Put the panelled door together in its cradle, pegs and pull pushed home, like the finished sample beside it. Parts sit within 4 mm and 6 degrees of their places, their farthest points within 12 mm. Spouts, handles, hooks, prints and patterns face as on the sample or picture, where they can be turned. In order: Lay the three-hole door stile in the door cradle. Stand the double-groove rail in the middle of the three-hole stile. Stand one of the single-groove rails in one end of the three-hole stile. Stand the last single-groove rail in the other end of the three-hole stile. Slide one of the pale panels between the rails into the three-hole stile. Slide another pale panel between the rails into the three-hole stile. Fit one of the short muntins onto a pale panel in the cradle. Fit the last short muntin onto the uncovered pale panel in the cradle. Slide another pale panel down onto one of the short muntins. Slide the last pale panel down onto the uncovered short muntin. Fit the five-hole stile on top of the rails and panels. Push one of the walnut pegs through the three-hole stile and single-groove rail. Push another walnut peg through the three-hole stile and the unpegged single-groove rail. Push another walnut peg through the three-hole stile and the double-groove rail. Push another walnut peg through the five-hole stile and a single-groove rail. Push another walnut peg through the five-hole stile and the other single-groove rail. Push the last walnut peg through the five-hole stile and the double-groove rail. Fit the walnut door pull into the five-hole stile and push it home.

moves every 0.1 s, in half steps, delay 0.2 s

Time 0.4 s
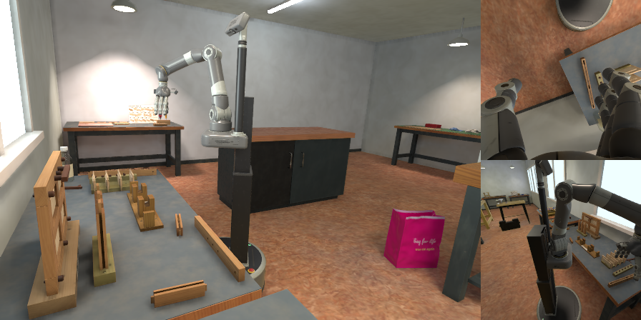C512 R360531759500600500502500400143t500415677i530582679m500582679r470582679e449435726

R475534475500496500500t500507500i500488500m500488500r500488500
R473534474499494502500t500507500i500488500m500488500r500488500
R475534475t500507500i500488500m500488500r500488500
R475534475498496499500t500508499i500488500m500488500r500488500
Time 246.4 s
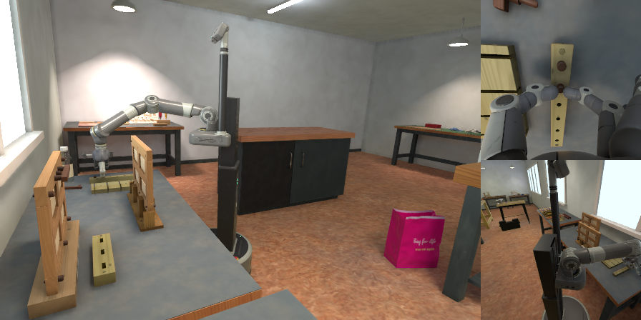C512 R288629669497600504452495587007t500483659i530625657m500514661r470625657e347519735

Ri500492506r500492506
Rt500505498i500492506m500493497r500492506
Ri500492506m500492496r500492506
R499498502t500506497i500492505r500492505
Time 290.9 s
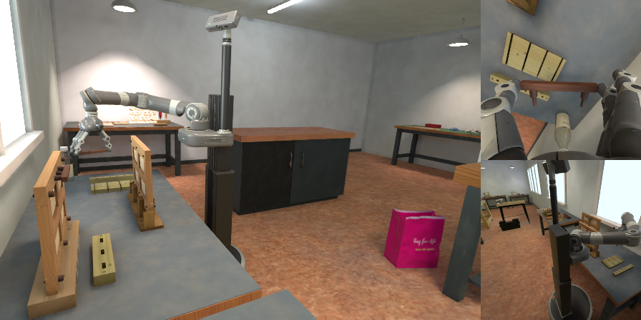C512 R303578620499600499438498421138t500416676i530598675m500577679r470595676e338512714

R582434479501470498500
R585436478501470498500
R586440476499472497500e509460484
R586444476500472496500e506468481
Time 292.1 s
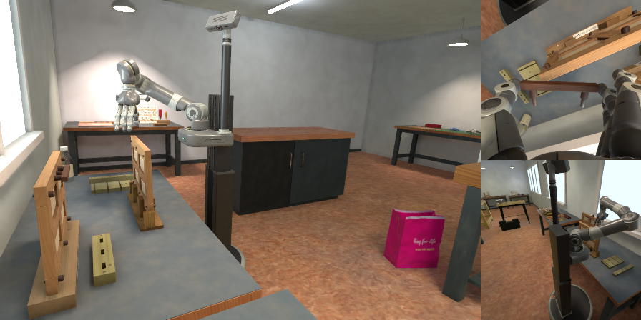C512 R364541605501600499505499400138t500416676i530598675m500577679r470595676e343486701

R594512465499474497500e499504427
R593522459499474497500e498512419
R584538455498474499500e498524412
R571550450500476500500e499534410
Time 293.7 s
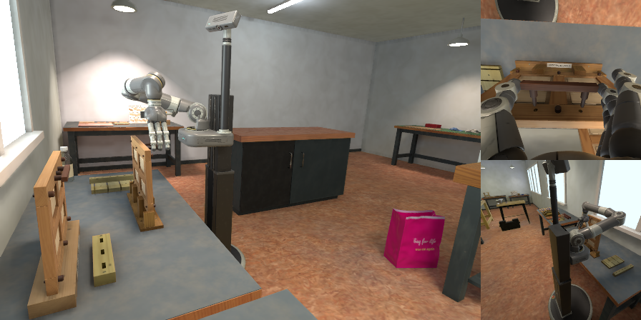C512 R401558580503600500548499412138t500416676i530597676m500577679r470594676e343497661

R487502495501500498500
R491500495
R489500494
R489498494
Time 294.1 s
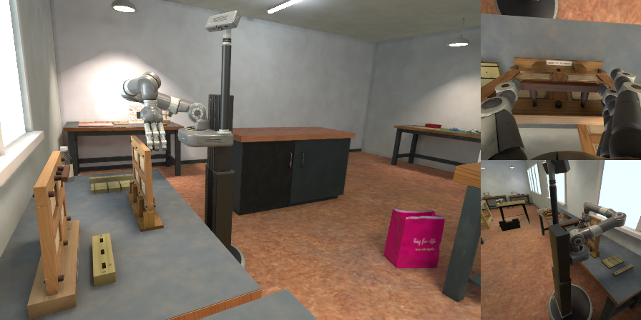C512 R398558578504600500548498412138t500416676i530595676m500577679r470594676e343499661

R489498494
R489500494
R489500494e497512496
Re499508497
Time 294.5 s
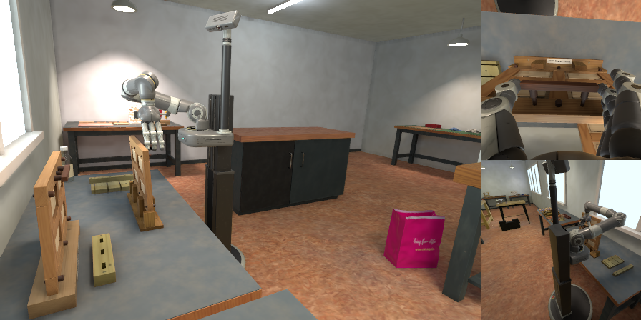C512 R395558577504600500548498412138t500416676i530595676m500577679r470594676e342500661

hold
hold
hold
Rt500508502m500489502
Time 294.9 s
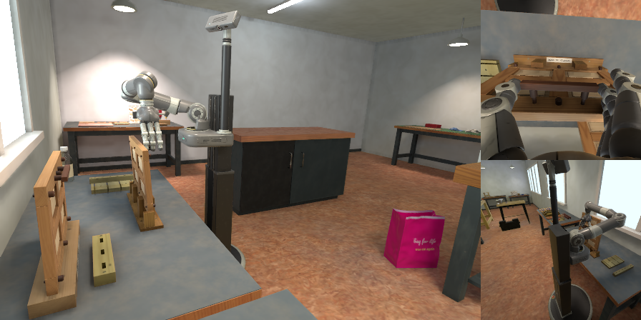C512 R394558576504600500548498412138t500416676i530595676m500577679r470594676e342501661

Rt500499500m500500501
Rt500498500m500501500
Rt500497500m500502500
Rt500497500m500503500
Rt500496500i500508496m500507500r500509496
Rt500498500i500517491r500517491
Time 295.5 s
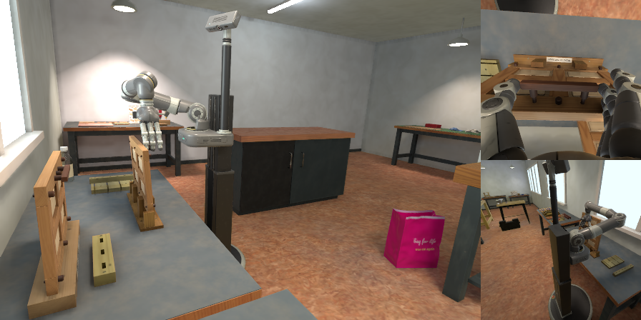C512 R394558576504600500548498412143t500413676i530595676m500580679r470594676e342501661

Ri500522486r500517491
R504500502498500504500i500519487r500516490
R509502505494500511500r500515489
R514502508491500516500i500509492r500511491
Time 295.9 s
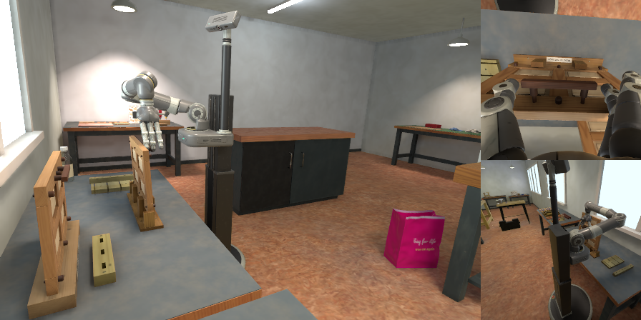C512 R394558576504600500548498412152t500411676i530613666m500587678r470610668e342501661

R515502510490500518500i500505496r500507493
R515502510490500519500i500505496r500504496
R516504509490500519500
R518504510490500519500
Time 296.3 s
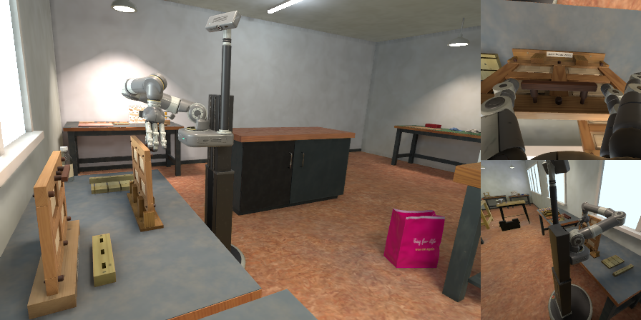C512 R397559578491599493548498413152t500411676i530620661m500587679r470622659e343497661

R516504509488500518500e511480492
R515502510488500518500e512480491
R515502510490500519500
R516504509490498518500t500509500m500493499
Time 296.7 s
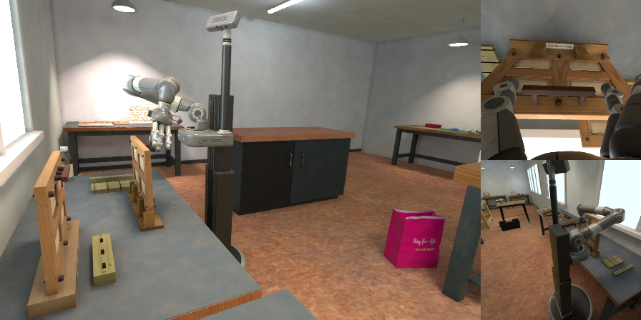C512 R400560579477596484548498413152t500411676i530625657m500587679r470625657e346491660

R514504508492498514500t500512500m500489499
R506502506494500511500t500511500m500489500
Rt500508500m500489500
Rt500506500m500488500
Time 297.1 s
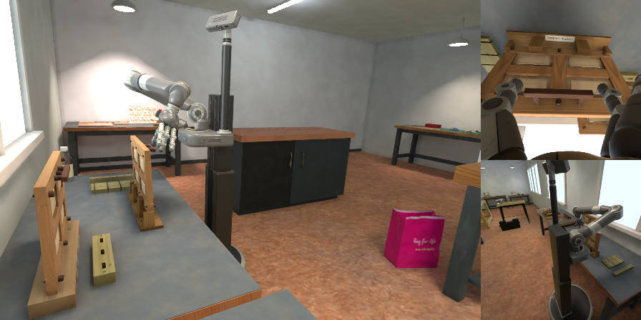C512 R403560581465591478549498413135t500420676i530625657m500578678r470625657e350485658

Rt500506500m500489500
Rt500506500m500496500
Rt500507500m500495500
Rt500508500
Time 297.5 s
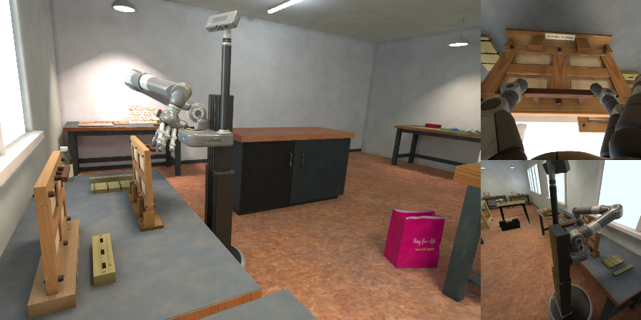C512 R403560581464590477549498413116t500426676i530625657m500566678r470625657e351484657

Rt500499500i500499501m500495500r500499501
Rt500507501i500496504m500483500r500496504
Rt500502499i500500499m500499500r500501500
Rt500504499i500501499m500503500r500501499
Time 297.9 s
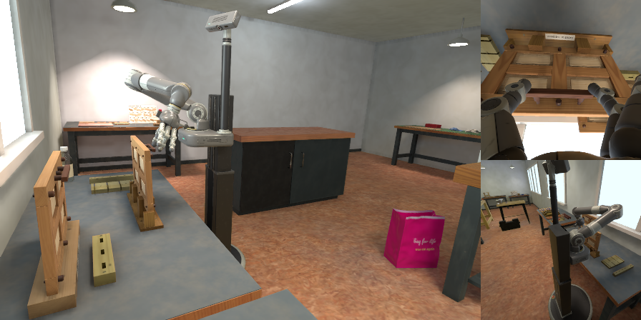C512 R403560581464590477549498413105t500432677i530624657m500561678r470624657e351484657

R496502498i500503497
R488506493502502501500i500503497r500501499
R480504491i500504496
R481500492m500501500r500503497
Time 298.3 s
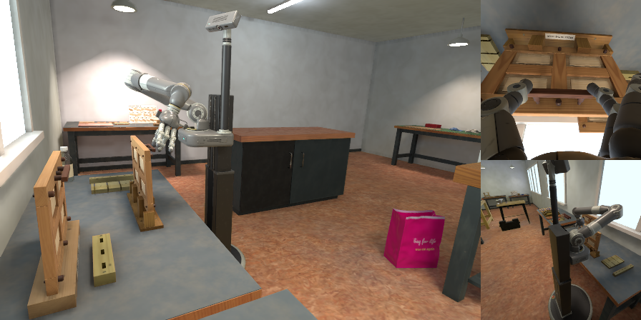C512 R402560581464590478549498413101t500436676i530622660m500560678r470621660e350484657

R483496493i500503497r500503497
R486494492r500503497e491514504
R485492490e491514504
R483494489e493508505
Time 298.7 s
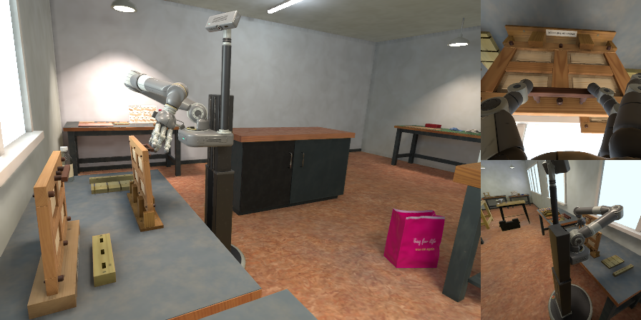C512 R398560579464591479548499412101t500437676i530621660m500561678r470621660e350485658

R484496491i500503497r500504496
R483500493
R483502493
R484502491i500503497
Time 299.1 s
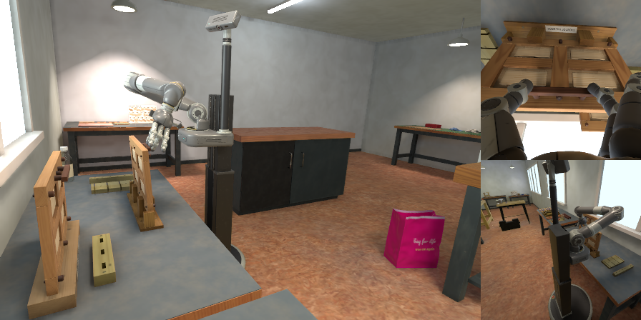C512 R396559577464591479548499412101t500436676i530619662m500561678r470622660e348487658

R484500491i500503497r500505496
Ri500506494
Rm500501500r500503497
hold
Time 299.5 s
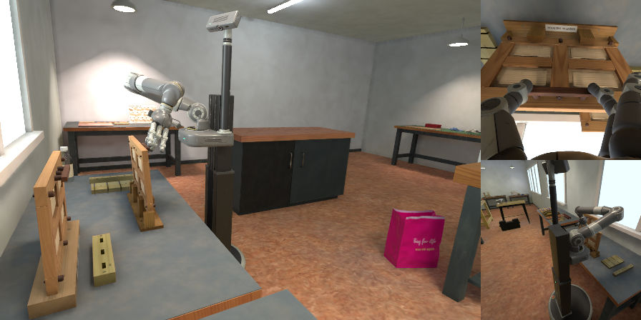C512 R395559577464591479548499412102t500436676i530617663m500561678r470624658e348488659

Rt500501501
R494496499
R508484507
R525470516
R543460526e520460502
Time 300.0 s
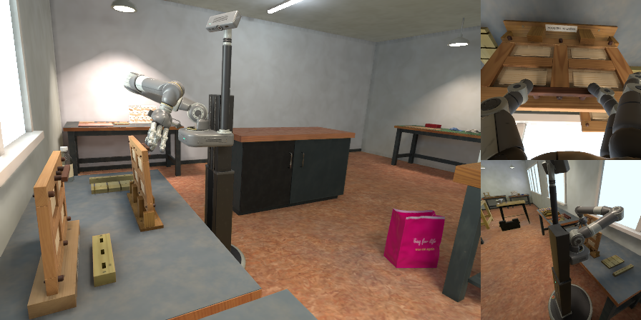C512 R395559577464591479548499412102t500437676i530619662m500562678r470625656e348487659

R549464527
R537474520
R523484512
Rt500499499
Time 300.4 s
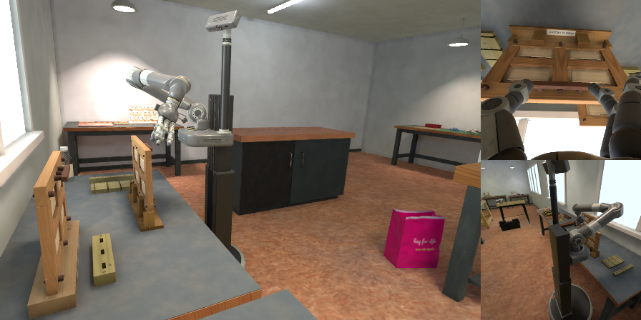C512 R402552581463590478548498413102t500437676i530619662m500562678r470625656e352479659

R502498501501500498500
hold
hold
R489498496504500493500
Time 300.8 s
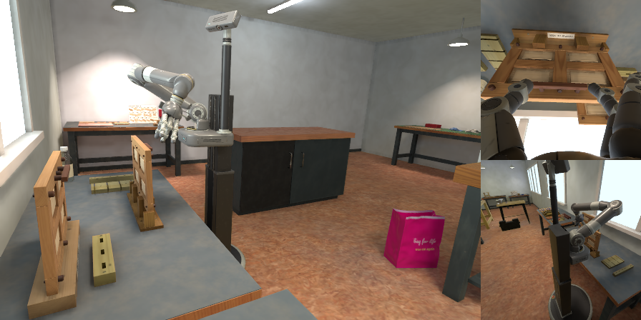C512 R406550583464591478548499413102t500437676i530619662m500562678r470625656e354476660

R477496488508500486500
R462494482511500479500
R458492477513500475500e469550511
R457492474516500475500e475546505
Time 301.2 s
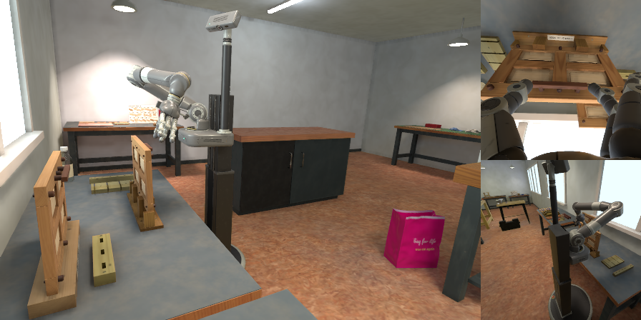C512 R403549582469593481548499413103t500436676i530619662m500562678r470625656e352479661

R457492474517500473500e482540499
R457492474515500472500
R454492475514500474500
R447494471513502480500
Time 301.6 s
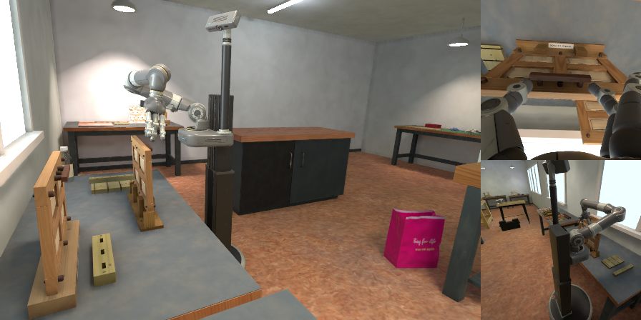C512 R394547577488599493549499413103t500436676i530619662m500562678r470625656e346489662

R441500466510502485500
R446512469505500491500
R460524478e493532487
R480532491e490534493
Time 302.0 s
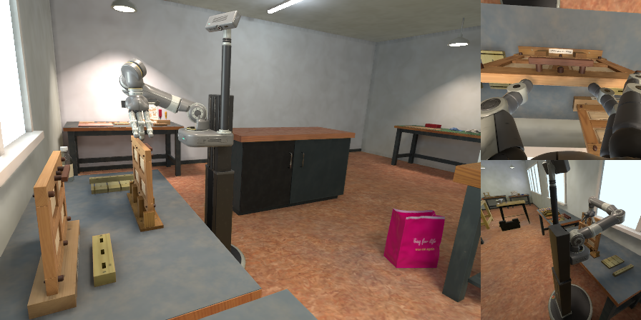C512 R383546570506600503548500412103t500436676i530619662m500562678r470625656e345494659

R500534500
R511522506
R512508507
R511500508
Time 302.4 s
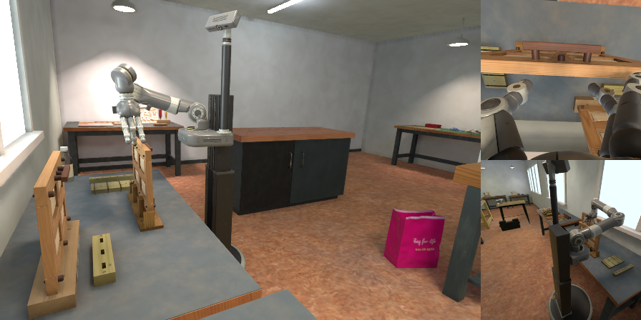C512 R378553567507600504548500412103t500436676i530619662m500562678r470625656e343501658

R511500506
R502500501
R495500497
R491500495
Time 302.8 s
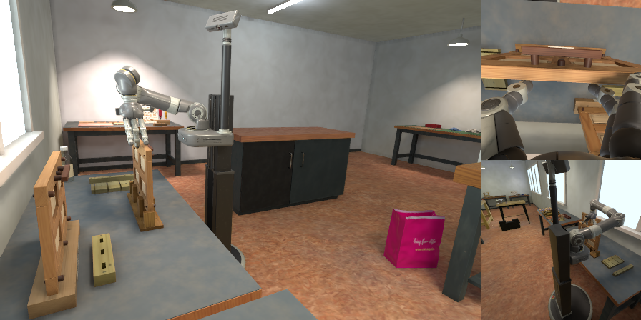C512 R380554569507600503548500412103t500436676i530619662m500562678r470625656e343501659

R491500495
R495500497
hold
hold
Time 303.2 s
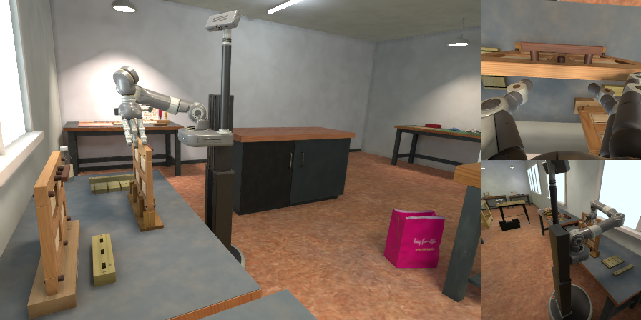C512 R379554568507600503548500412103t500436676i530619662m500562678r470625656e343501658

R500476500t500496500m500504500
R504454502499500502500t500494500m500506500
R521442511497500510500
R540438522494500515500e517444514
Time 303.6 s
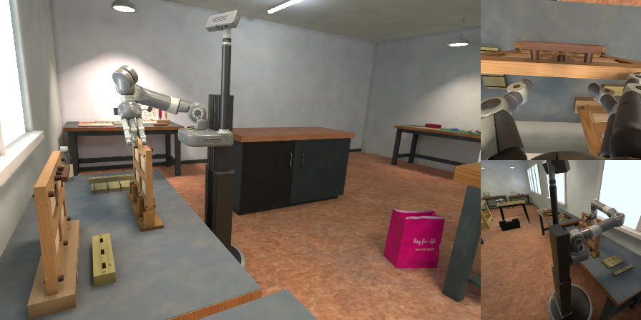C512 R378552568507600503548500412104t500436676i530619662m500562678r470625656e344500658

R558438531490500518500e519442519
R564442537490500519500
R562444536490500518500
R560448532491500516500
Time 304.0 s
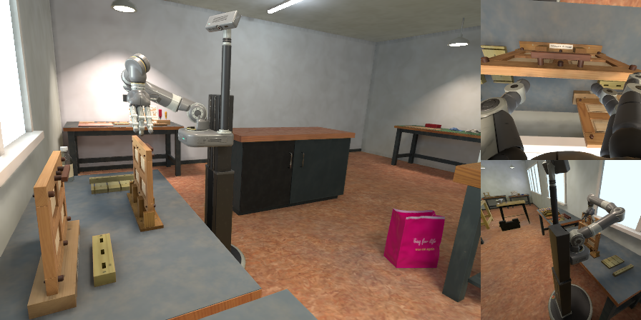C512 R386539572497600498548500412113t500431676i530619662m500567678r470625656e347487661

R548460524492500514500
R533472518495500509500
R516486509498500504500
hold
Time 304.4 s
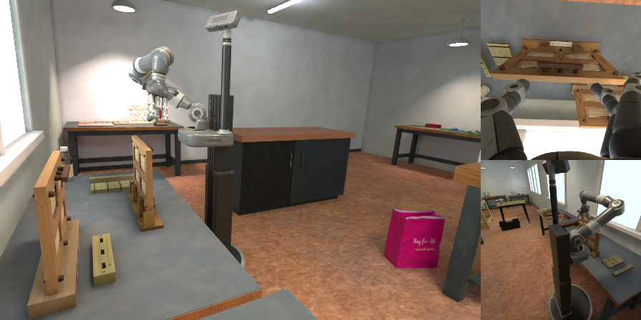C512 R398529578485598491548500412114t500431676i530619662m500567678r470625656e354473666

hold
R500500500
hold
hold
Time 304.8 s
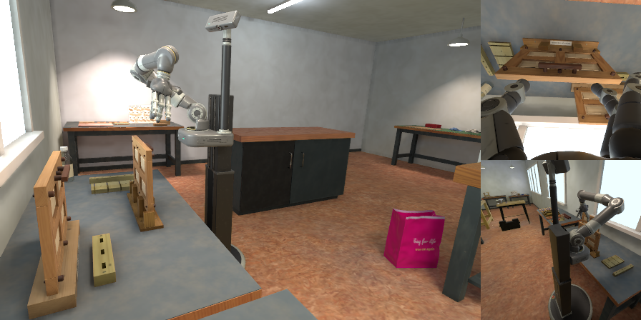C512 R401526580481598490548500412114t500431676i530619662m500567678r470625656e356470666

hold
R502498501
hold
R500500500
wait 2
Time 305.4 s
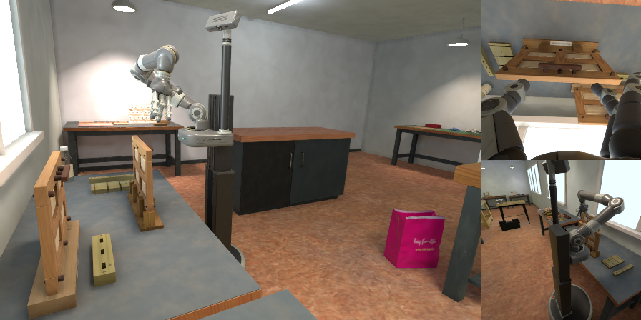C512 R401526580482598490548500412114t500431676i530619662m500567678r470625656e356470666

hold
hold
hold
hold
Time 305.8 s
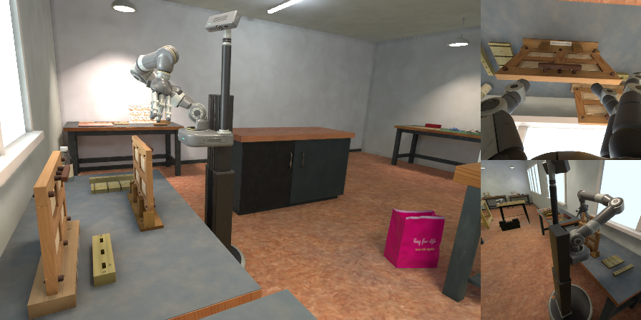C512 R401526580482598490548500412114t500431676i530619662m500567678r470625656e356470666

hold
hold
hold
hold
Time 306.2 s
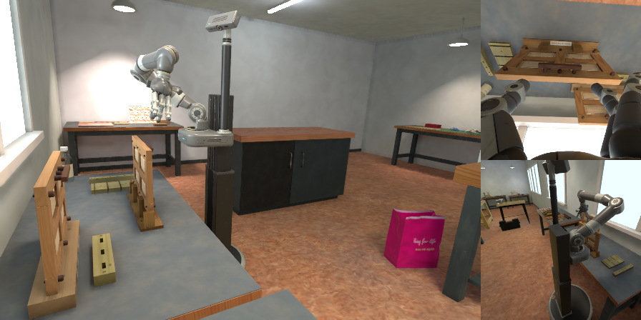C512 R401526580482598490548500412114t500431676i530619662m500567678r470625656e356470666

hold
hold
hold
hold
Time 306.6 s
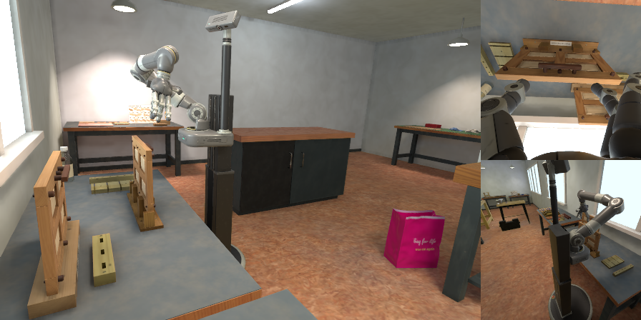C512 R401526580482598490548500412114t500431676i530619662m500567678r470625656e356470666

done
